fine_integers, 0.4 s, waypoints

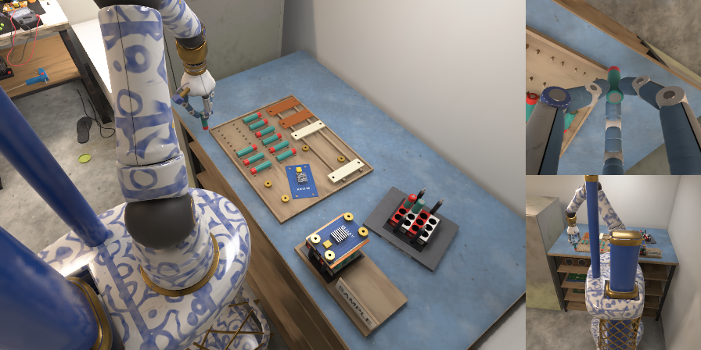R 332 366 944, 0 0 -100, 8 100 0, 14, tips 0 -13 146, 14 7 147, -14 8 146. Base. Camera 16 -317 1597, 38 48 -79, 79 -61 2
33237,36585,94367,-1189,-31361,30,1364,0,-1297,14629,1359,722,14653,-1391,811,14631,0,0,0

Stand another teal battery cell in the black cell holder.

33936,35065,100713,-1647,-31344,25,33,0,-801,14389,512,308,14275,-689,426,14269,0,-17,-1
